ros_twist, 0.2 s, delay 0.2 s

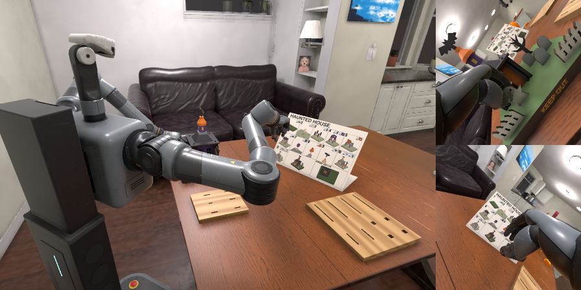R 589 -440 273, 33 -9 -94, 91 -24 34, 23, tips 16 27 124, 25 67 125, 6 66 125, -13 40 66. L 591 96 83, 40 -19 -90, -43 82 -37, 8, tips 19 -47 121, 26 -72 125, 6 -70 124, -13 -40 66. Base. Camera -397 -650 673, 81 42 -42, 46 -89 1

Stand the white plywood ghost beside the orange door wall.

right_twist: {linear: {x: 0.000, y: 0.000, z: 0.000}, angular: {x: 0.00, y: 0.00, z: 0.00}}
right_gripper: {position: 0.024}
right_thumb: {thumb_x: 0.000, thumb_y: 0.000, thumb_z: 0.000}
right_index: {index_x: 0.000, index_y: 0.000, index_z: 0.000}
right_middle: {middle_x: 0.000, middle_y: 0.000, middle_z: 0.000}
right_ring: {ring_x: 0.000, ring_y: 0.000, ring_z: 0.000}
left_twist: {linear: {x: 0.000, y: 0.000, z: 0.000}, angular: {x: 0.00, y: 0.00, z: 0.00}}
left_gripper: {position: 0.021}
left_thumb: {thumb_x: 0.000, thumb_y: 0.016, thumb_z: -0.002}
left_index: {index_x: 0.001, index_y: 0.006, index_z: -0.002}
left_middle: {middle_x: 0.000, middle_y: 0.000, middle_z: 0.000}
left_ring: {ring_x: 0.000, ring_y: 0.000, ring_z: 0.000}
cmd_vel: {linear: {x: 0.000, y: 0.000}, angular: {z: 0.00}}
